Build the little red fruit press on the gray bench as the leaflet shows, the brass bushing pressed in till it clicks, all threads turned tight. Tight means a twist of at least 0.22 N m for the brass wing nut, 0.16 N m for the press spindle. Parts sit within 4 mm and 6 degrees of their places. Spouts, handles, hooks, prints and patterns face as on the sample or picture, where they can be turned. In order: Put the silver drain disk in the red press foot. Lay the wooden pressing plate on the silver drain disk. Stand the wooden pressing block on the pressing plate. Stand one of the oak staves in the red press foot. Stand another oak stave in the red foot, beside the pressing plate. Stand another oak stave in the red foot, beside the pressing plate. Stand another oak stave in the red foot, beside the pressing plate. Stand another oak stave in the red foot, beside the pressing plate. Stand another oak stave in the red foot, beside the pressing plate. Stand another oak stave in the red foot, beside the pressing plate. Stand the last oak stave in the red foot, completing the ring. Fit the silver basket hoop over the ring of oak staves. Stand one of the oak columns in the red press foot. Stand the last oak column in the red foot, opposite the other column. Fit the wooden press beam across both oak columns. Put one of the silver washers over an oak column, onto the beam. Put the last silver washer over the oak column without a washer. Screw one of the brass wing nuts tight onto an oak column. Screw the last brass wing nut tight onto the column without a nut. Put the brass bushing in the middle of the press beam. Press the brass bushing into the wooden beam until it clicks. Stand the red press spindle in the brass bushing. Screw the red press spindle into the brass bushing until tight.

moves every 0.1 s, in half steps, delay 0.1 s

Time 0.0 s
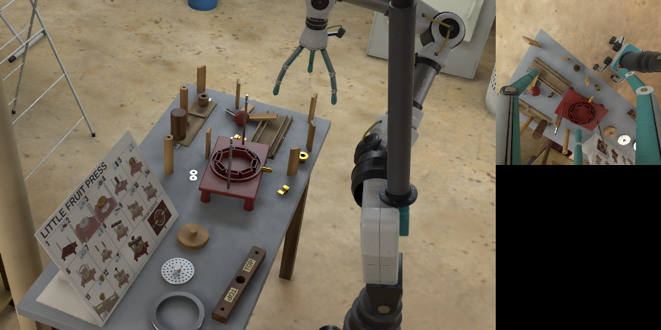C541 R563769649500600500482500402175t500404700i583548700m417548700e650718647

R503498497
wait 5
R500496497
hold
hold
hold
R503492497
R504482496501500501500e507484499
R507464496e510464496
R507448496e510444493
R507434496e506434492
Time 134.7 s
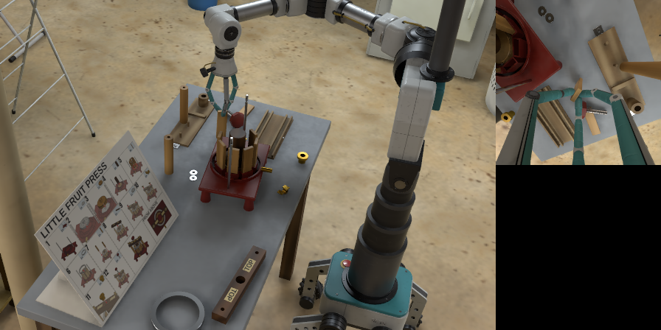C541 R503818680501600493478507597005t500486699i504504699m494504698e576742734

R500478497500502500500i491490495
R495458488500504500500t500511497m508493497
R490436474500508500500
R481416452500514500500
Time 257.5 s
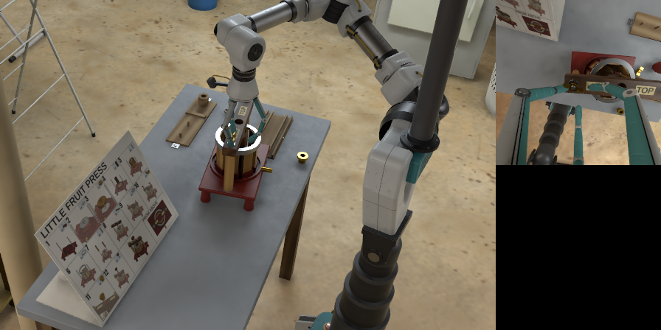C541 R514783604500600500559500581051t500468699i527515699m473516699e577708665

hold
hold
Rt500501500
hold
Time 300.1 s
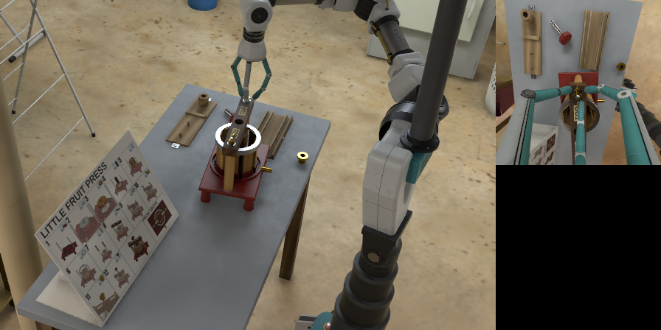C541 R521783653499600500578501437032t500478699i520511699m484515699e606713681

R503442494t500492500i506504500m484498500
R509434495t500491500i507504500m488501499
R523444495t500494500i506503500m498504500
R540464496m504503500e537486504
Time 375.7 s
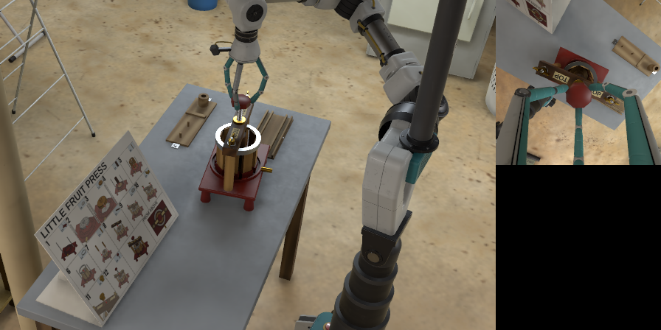C541 R515769627500600500550500587050t500470699i527515699m472517699e591707672

R504498496500656500500
R504500496500656500500e513474493
R503500494500656500500
R503500494500656500500i476489492
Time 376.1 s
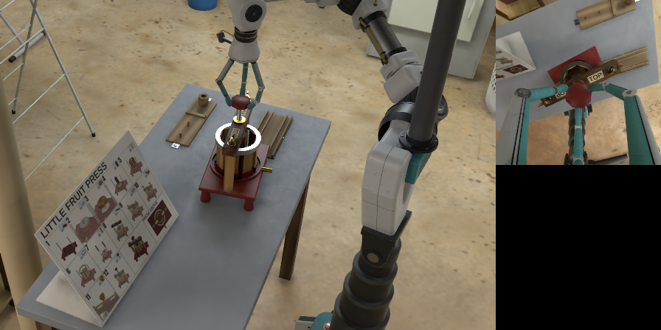C541 R515769627500600500600500504050t500469699i527515699m472516699e592702671

R503498494501656501500e510472491
R503500494500654500500
R502498493501654501500e512466486
R502498493500656500500
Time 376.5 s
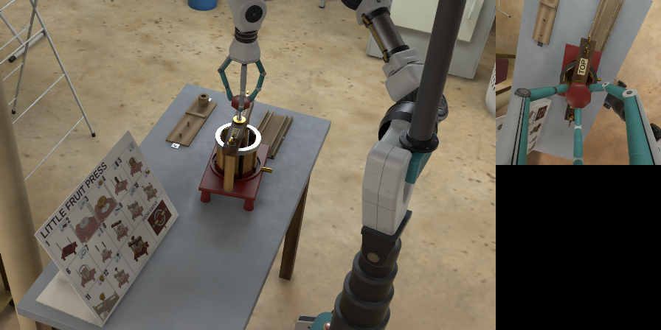C541 R516769627500600500575500433050t500469699i526515699m472515699e594698669

R502498493500656500500
R500498494500656500500e512466484
R500500494500656500500
R500500494501656501500t500514496i483492495m517490495
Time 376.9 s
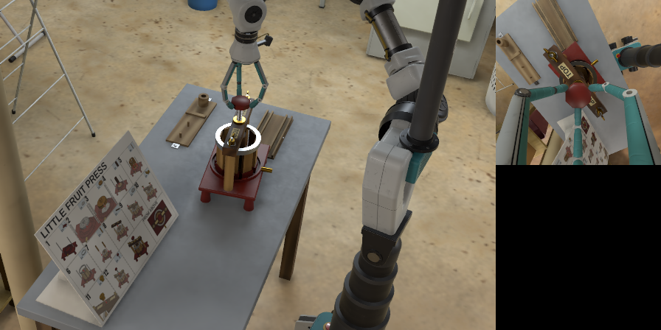C541 R516770627500600500495500400050t500469699i526516699m471515699e595692666

R500498494501656501500t500505499i494497499m506496499
R499498496500648500500t500499500i501500500m500501500e512466478
R500498497499606501500t500499500i501501500m499500500
R500498497500558500500t500498500i501501500m499501500
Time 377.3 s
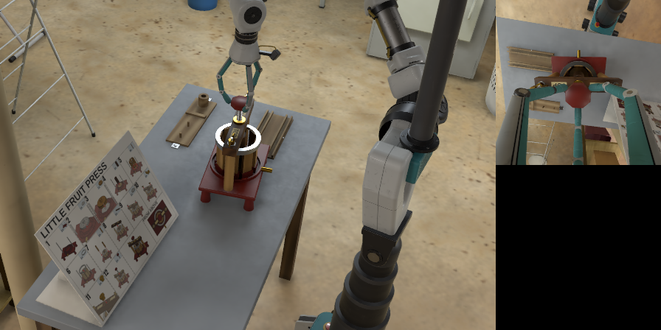C541 R516770627500600500423500436054t500467699i528516699m470517700e597686662

Rt500498500i501502500m498501500
R502498496500506500500t500495500i504503500m495502500
Rm496502500
Rm498501500
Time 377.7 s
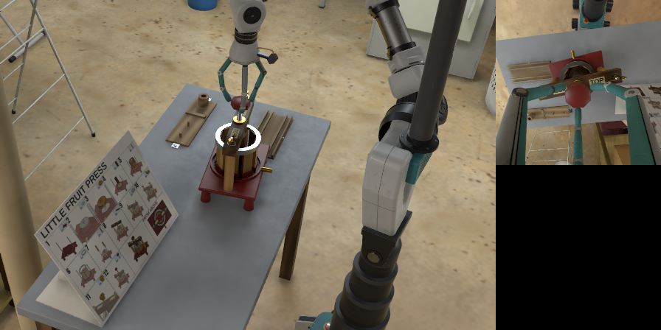C541 R516770627500600500418500443062t500462699i531519699m466518700e597685661

hold
R500498497500474500500i501500500
R500498497500426500500
R500498497500382500500
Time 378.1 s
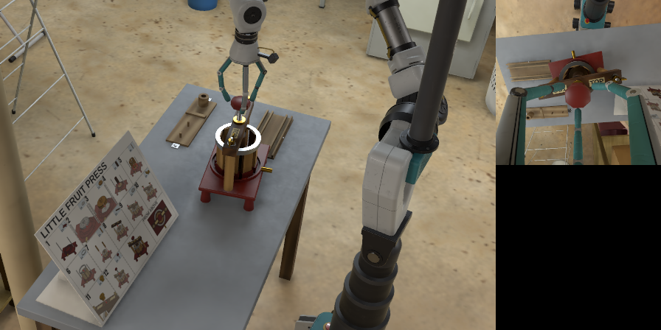C541 R516770627500600500426500432064t500462699i533519699m466519699e597686662

R501498499500356500500
R501498499501348499500e492540527
R501498499501344499500
R500498497501344501500
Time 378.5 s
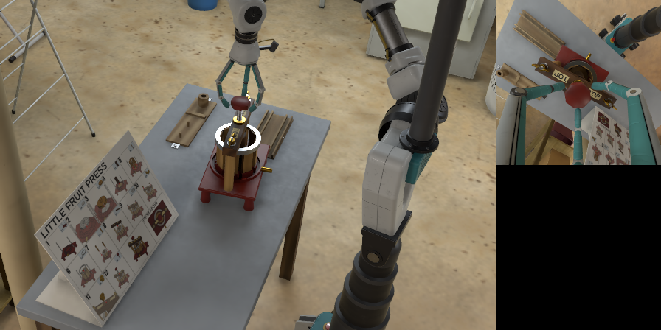C541 R516770627500600500512500401064t500462699i533519699m466519699e595693666

R502498496500344500500e494534520
R502498496500344500500
R502498496501344499500
R502498496500344500500
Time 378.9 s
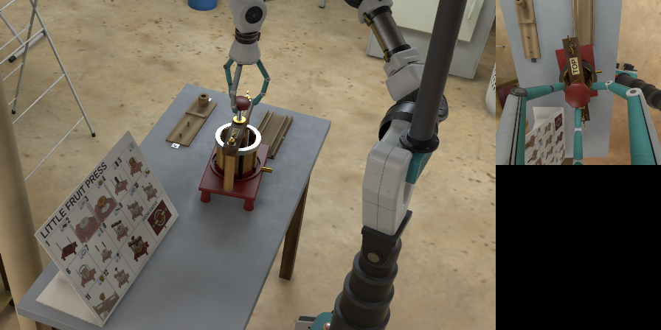C541 R516770627500600500579500438064t500462699i533519699m466519699e594698669

R500498497500344500500e492534515
R500498497500344500500
R500496497501344501500
R502498496501344501500e494530511
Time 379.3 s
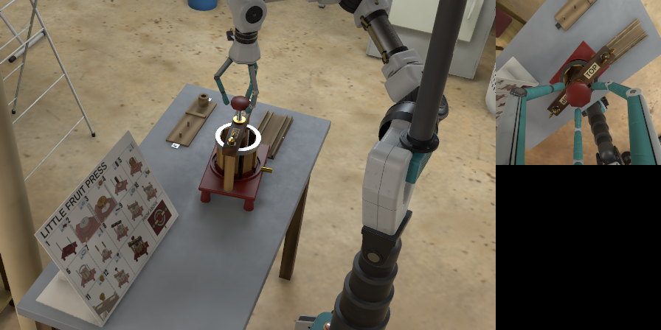C541 R516770627500600500597500523064t500462699i533519699m466519699e592704672

R500498497500344500500
R500498497501344499500
R500498497501344499500e493528510
R502498496500344500500
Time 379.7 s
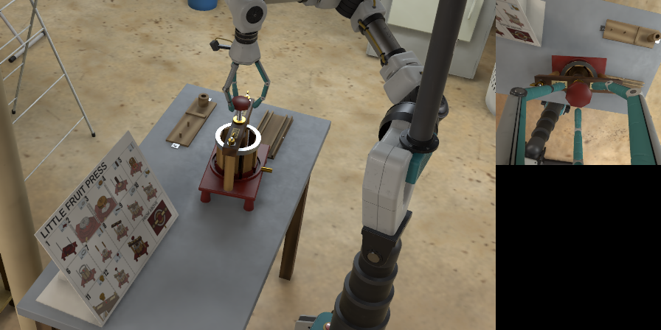C541 R515770627500600500543500590064t500462699i533519699m466519699e590708673

R502498496500344500500
R503498497500344500500e497526508
R500498497501344499500
R500498497501344499500
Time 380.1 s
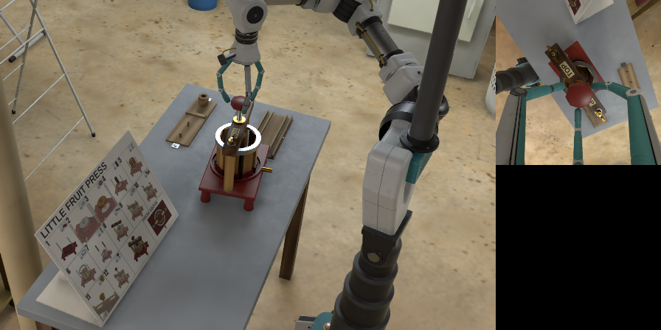C541 R516770627500600500457500590064t500462699i533519699m466519699e589712674

R502498496501344499500e494522505
R502498496500344500500t500505500i496498500m505498500
R500498497500344500500
R500498497500370500500t500505500i496498500m505498500
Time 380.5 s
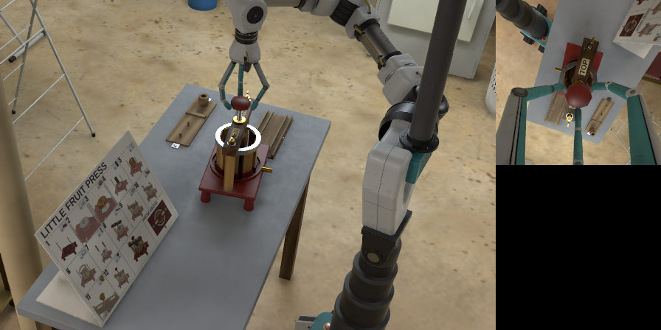C541 R516770627500600500403500523057t500465699i530518699m469517700e588716675

R500498497500418500500t500505500i496498500m505498500
Rt500505500i496498500m501500500
Rt500501500i500499500m501500500
Rt500506498i492494498m510495497
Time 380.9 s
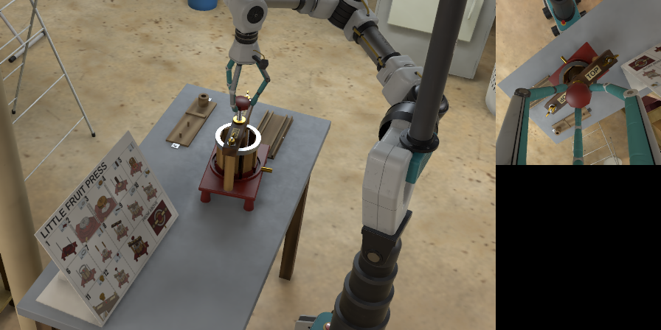C541 R516770627500600500401500488053t500468700i528517700m470517700e587718675

Rt500513496i484489495m520489494
R500498497501506499500t500519495i477487493m525486492
R502496496500548500500e506492500
R502496496500596500500t500517496
R502498496500634500500e513478499
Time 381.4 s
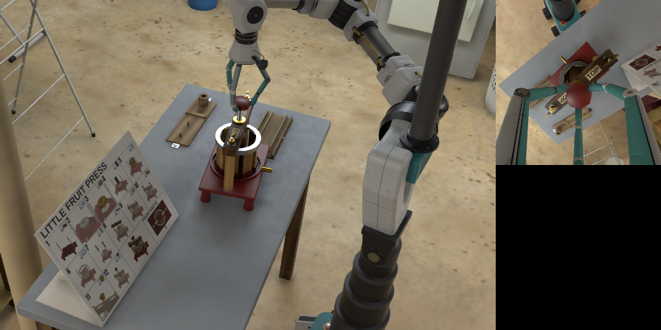C541 R516770627500600500400500501050t500469699i527515699m472516699e588717675

R500498497500650500500m523485493
R502498496500654500500
R500498497501656501500
R502498496501656501500e511478498
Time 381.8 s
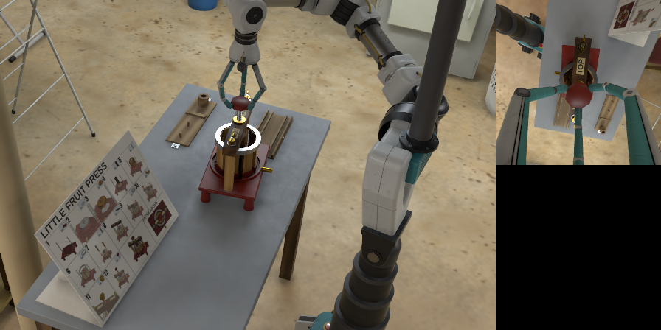C541 R515770627500600500443500582050t500469699i527515699m472516699e589713674

R502498496500656500500i477489493
R503498497499656501500
R503498497499656501500e511480498
R503498497500656500500
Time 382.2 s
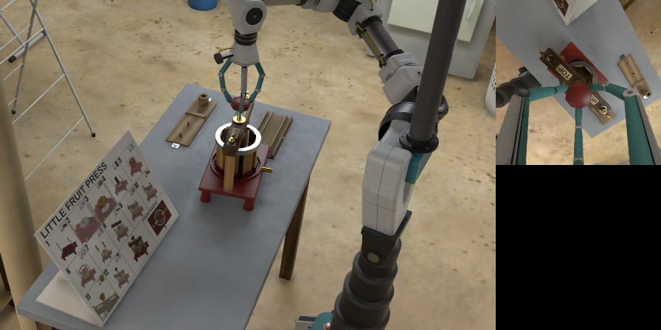C541 R515771627500600500517500599050t500469699i527515699m473516699e590709673

R502498496500656500500i476490493m522485493
R502498496500656500500e510474493
R503498494500656500500
R503498494500656500500
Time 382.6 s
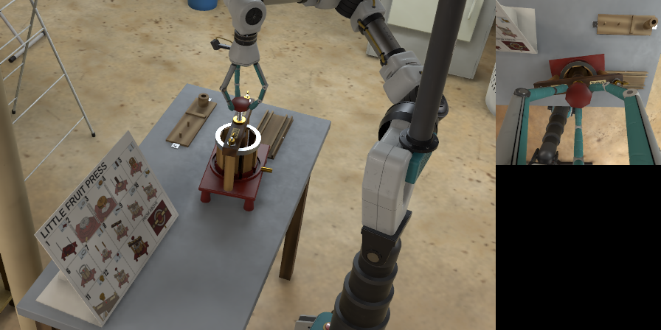C541 R515771627500600500587500549050t500469699i527516699m472516699e592705672

R503498494500656500500e512472492
R503498494500656500500
R503498494501656501500
R503498494501656501500e512472489
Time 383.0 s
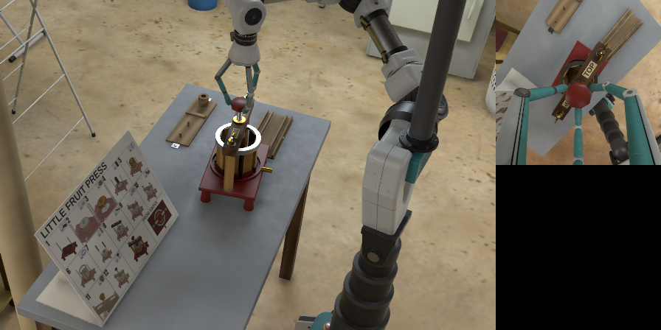C541 R515771627500600500593500463050t500469699i527515699m472516699e593700670

R502498493501656501500
R502498493499656501500e511468485
R500498494499656501500
R500498494499656501500
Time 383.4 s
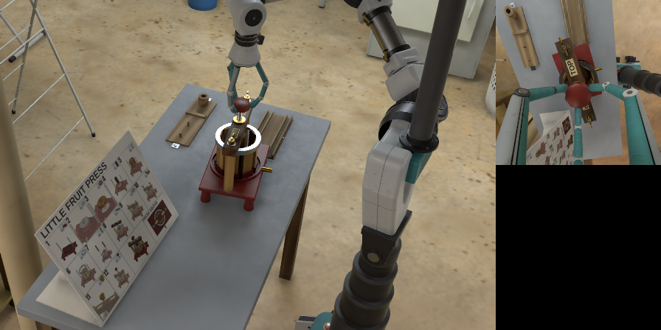C541 R516772627500600500529500404050t500469699i527515699m472515699e595695668

R500498494500654500500t500513497i482493495m517489495e509466481
R500498494500654500500t500504499i494498499m506496499
R500498494500648500500t500499500i501500500m499500500
R500498497500608500500t500499500i501501500m499501500
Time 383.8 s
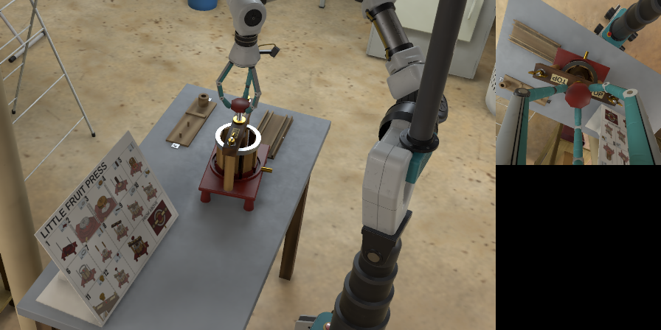C541 R516772627500600500445500417051t500468699i527516699m471516699e596689664

Rt500499500i502501500m499501500
Rt500498500i502502500m499501500
Rt500496500i503502500m497501500
hold
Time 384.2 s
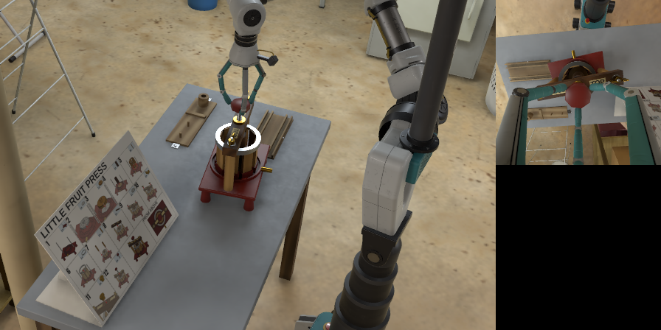C541 R516772627500600500419500441056t500465699i530517699m469517699e596687663

R502498496i503501500m498501500
R502498496501474501500i502501500m499501500
R502498496501426501500t500499500
R500498497500382500500e496530522
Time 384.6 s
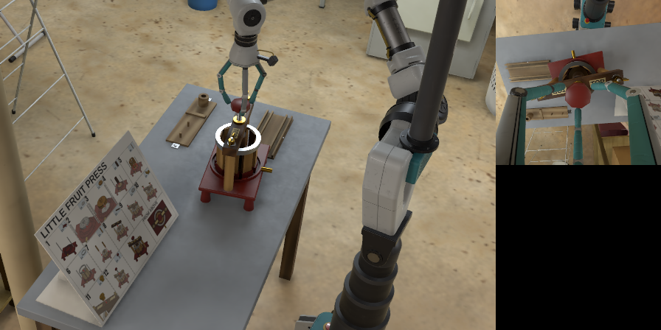C541 R516772627500600500428500431062t500463699i533519699m467518699e596688664

R500498497501356499500m500501500
R500498497501348499500t500499501
R502498496500346500500i501501501
R503498497500344500500e493540522
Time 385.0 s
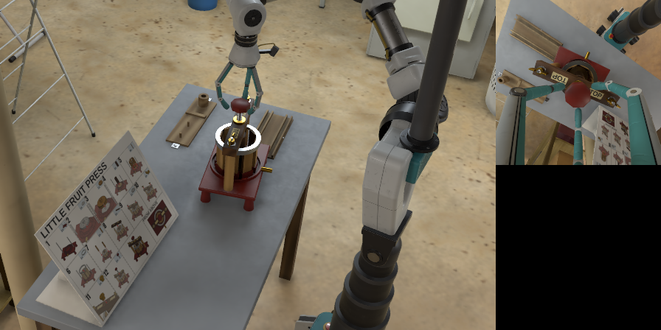C541 R516772627500600500492500400063t500461699i533519699m467519699e595694667

R501498499500344500500
R500496497501344499500
R502496496501344499500e492534515
R500498497501344499500
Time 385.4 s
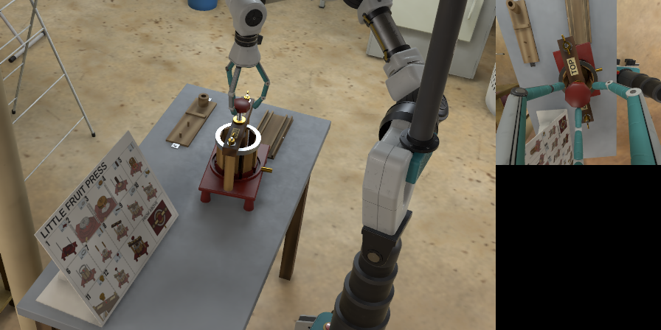C541 R516772627500600500573500431064t500461700i534520700m467519699e593700670

R500498497500344500500
R500498497500344500500e497530514
R502498496500344500500
R502498496500344500500
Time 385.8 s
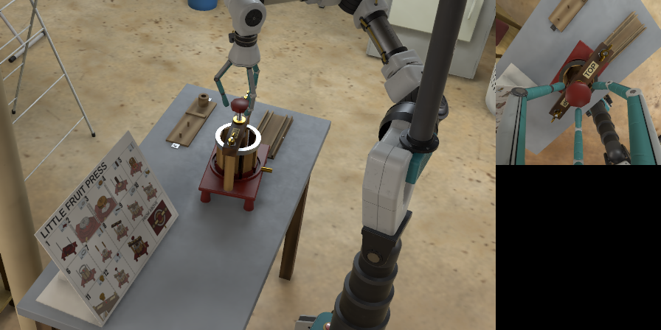C541 R516772627500600500597500524064t500461700i534520700m467519699e592705672

R502498496500344500500
R500498497500344500500e497528511
R500498497500344500500
R500498497500344500500
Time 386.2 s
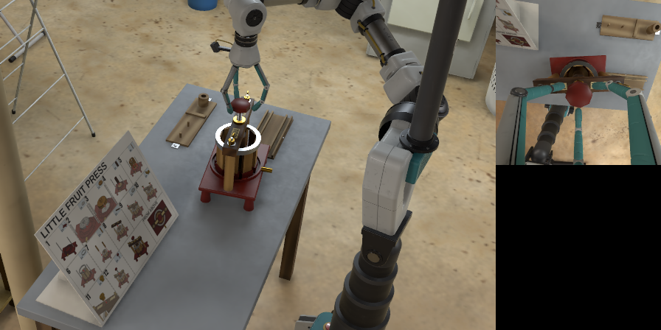C541 R516772627500600500552500586064t500461700i534520700m467519699e591709673

R500498497500344500500e494528508
R500498497500344500500
R500496497501344501500
R503498497503344500500e497520506
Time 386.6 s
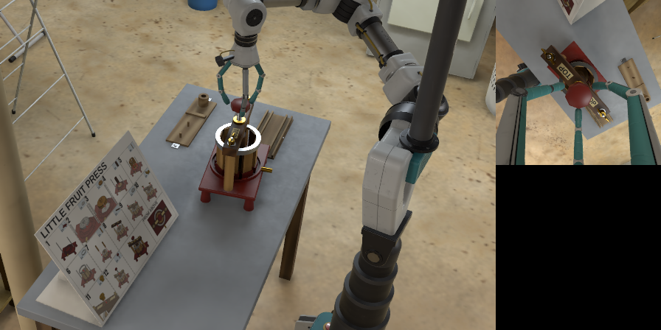C541 R515772627500600500466500594064t500461700i534520700m467519699e589714674

R502498496501344499500
R502498496501344499500t500505500i495497500m504498501
R502498496501344499500
R500496497500370500500t500506500i495497500m504497500e498516504
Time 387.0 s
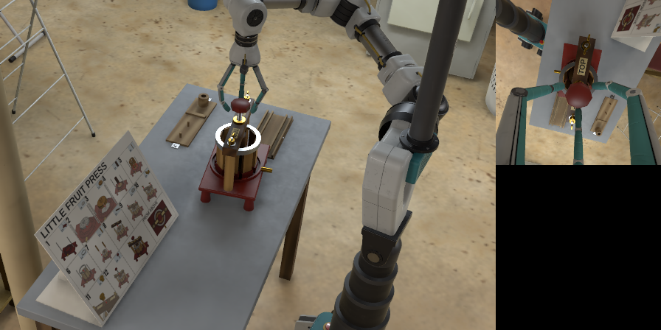C541 R516772627500600500402500522057t500465700i530518700m470518700e588717675

R501498499500418500500t500506500i495497500m505497500
R500498497500462500500t500506500i495497500m501499500
Rt500503499i496497499m504498499
Rt500510497i488492496m514493496
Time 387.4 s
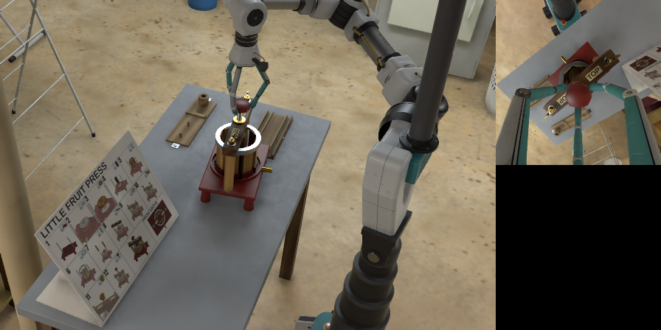C541 R516772627500600500401500486053t500468700i528517700m470516700e588718675

R500498497t500517495i480487493m523488493
R500498497500508500500t500519494i477486492m525487492
R502498496500546500500t500519495
R500498497500590500500
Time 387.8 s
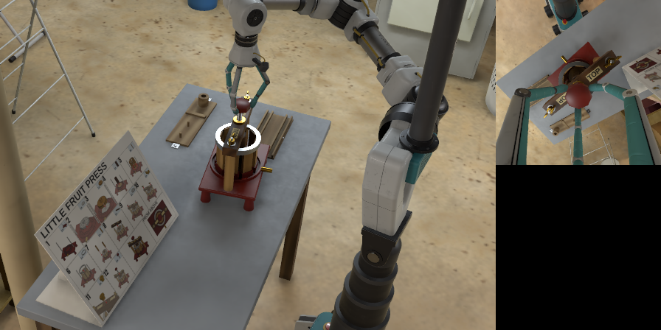C541 R516772627500600500400500492050t500470699i527515699m472516699e588718675

R500498497500624500500t500518496
R500498497500640500500e511482500
R502498496500644500500i476488493m523486493
R502498496500646500500
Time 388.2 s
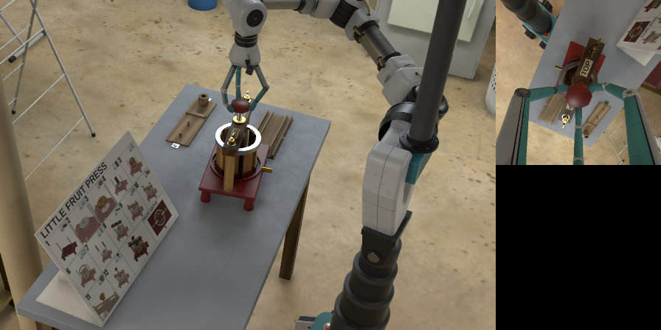C541 R516772627500600500421500562050t500470699i527515699m472516699e589715675

R502498496500646500500
R500498497500646500500e511478498
R503498497500646500500
R503498497500646500500
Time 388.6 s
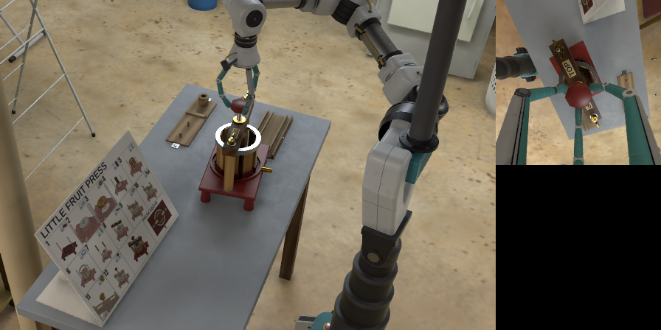C541 R515773627500600500482500598050t500470699i527515699m472516699e590711674

R503498497500646500500
R503498497500646500500
R503498497500646500500i475489493m522485493e510478496
R503498497500646500500
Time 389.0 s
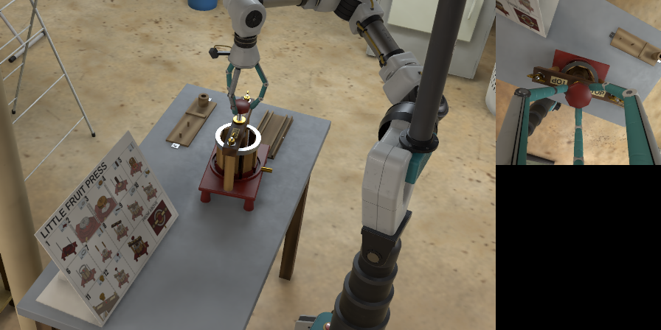C541 R515773627500600500569500573050t500470699i528515699m472516699e591708673

R503498494501646501500
R503498494501646501500e510476493
R503498494500646500500
R503498494499646501500
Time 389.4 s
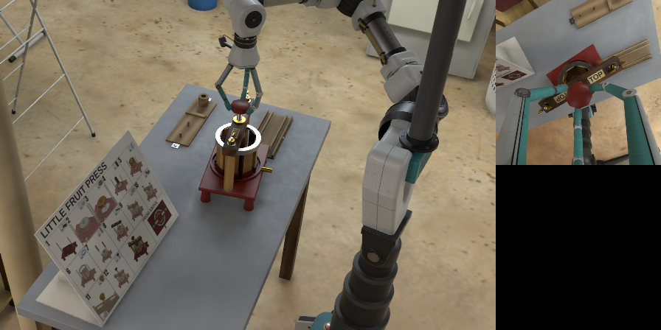C541 R515773627500600501600500508050t500469699i527516699m472516699e592704672

R503498494499646501500e512474492
R503498494500646500500
R502498493500646500500
R502498493500642500500
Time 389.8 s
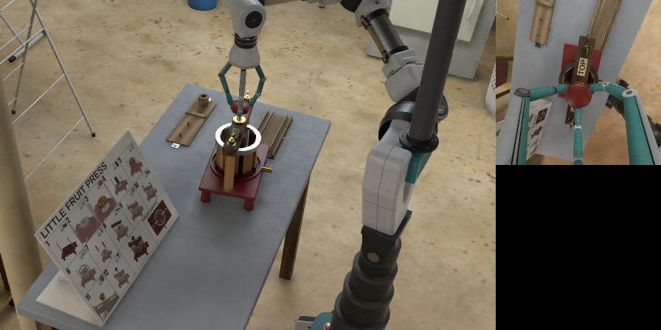C541 R516774627500600500573500431050t500469699i527515699m472515699e593699670

R502498493500620500500e507478490
R500498494501594501500
R500498494501576501500
R500496494500566500500m524487493
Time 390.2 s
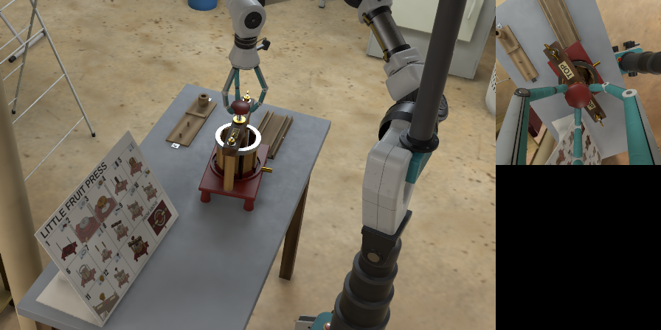C541 R516774627500600500515500401050t500469699i527516699m472515699e594695668

R500496494500564500500
R500496494500564500500e507484493
R500496494501564501500
R500496494501564501500
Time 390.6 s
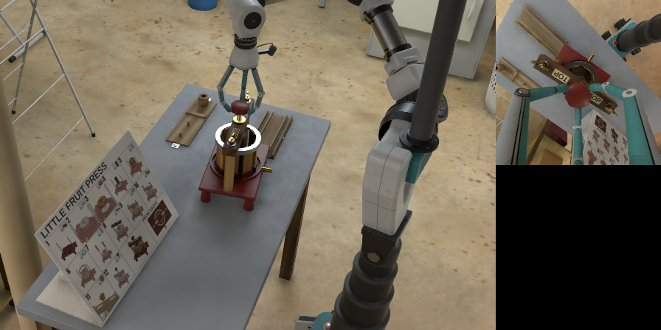C541 R516774627500600500478500403050t500469699i527515699m472516699e595693666

R502496496500562500500
R502496496500562500500
R502496496499550501500i474491492m521485493
R500496494500538500500
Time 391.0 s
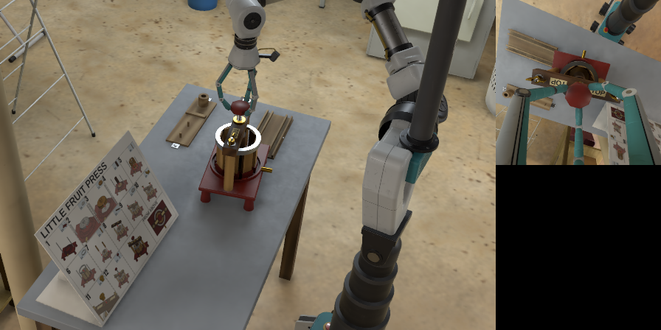C541 R516774627500600500445500416050t500469699i528514700m473517699e595691665

R502498496500494500500i473493492m520483493
hold
hold
hold
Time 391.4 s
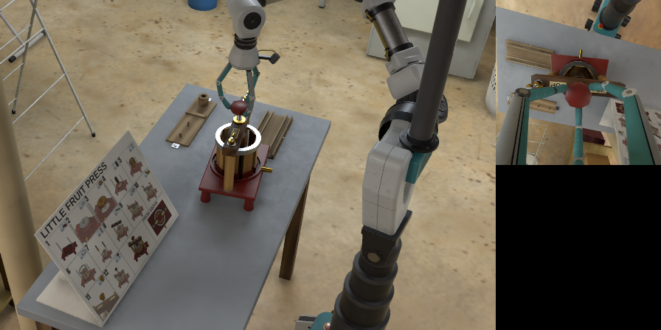C541 R516774627500600500445500417050t500469699i527515699m472516699e595691665

hold
R500496497500506500500
R500496497500514500500
R500496497500520500500
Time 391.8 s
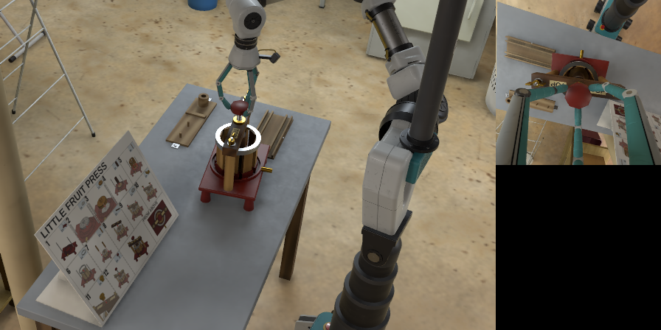C541 R516774627500600500444500417050t500469699i527515699m472516699e595691665

R500496497500522500500
R502496496500522500500
R502498496500498500500i472494492m520481493
hold
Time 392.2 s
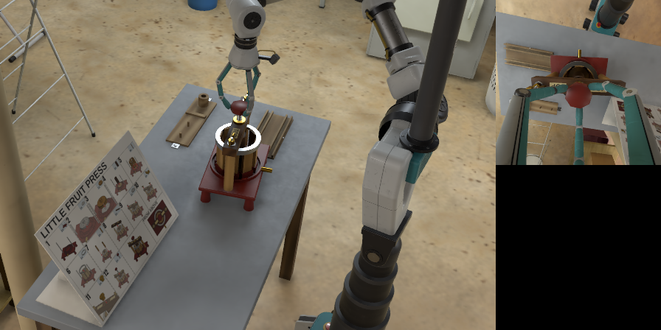C541 R516774627500600500436500423050t500470699i529514699m474518699e595691665

Ri471495492m518479493
hold
hold
R500498497500492500500t500513497i480494495m515486495
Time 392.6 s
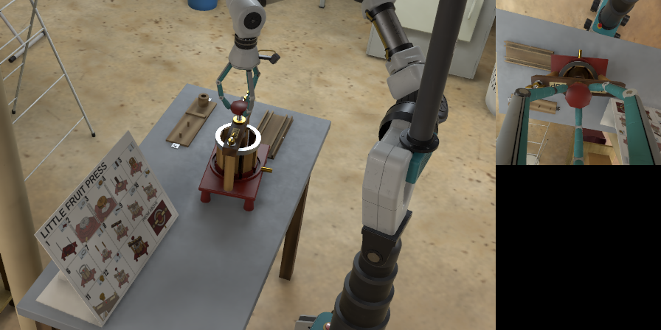C541 R516774627500600500440500420050t500469699i527515699m472517699e595691665

R500498497500484500500t500505499i493498499m505495499
R500496497500484500500t500499500i501500500m500501500
R500492497
R500480497t500499500i501500500m500501500
